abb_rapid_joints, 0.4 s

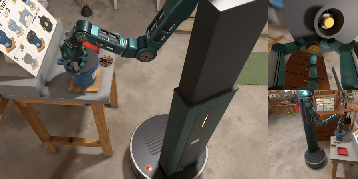R joints -69 21 102 -10 -83 -166, 266 423 182, 0 0 -100, -61 -80 0, 42, tips 0 -29 153, 25 15 153, -25 14 152. Torso joints 774. Base. Camera -533 507 1050, 54 -25 -81, -42 -91 0
MoveAbsJ [-68.8,20.6,101.8,-10.5,-83.5,-166.4], vmax, fine, tool0;
g_MoveTo 41.5;
Set_thumb [0.0,-29.4,152.8];
Set_index [25.2,14.5,152.7];
Set_middle [-24.9,14.4,152.4];
Set_torso [774.3];
Set_base [0.0,0.0,0.0];

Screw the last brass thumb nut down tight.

MoveAbsJ [-68.6,20.7,101.8,-10.0,-83.5,-166.4], vmax, fine, tool0;
g_MoveTo 25.0;
Set_thumb [0.0,-19.1,152.8];
Set_index [17.2,9.8,152.7];
Set_middle [-18.7,11.1,152.5];
Set_base [-0.1,0.0,0.0];
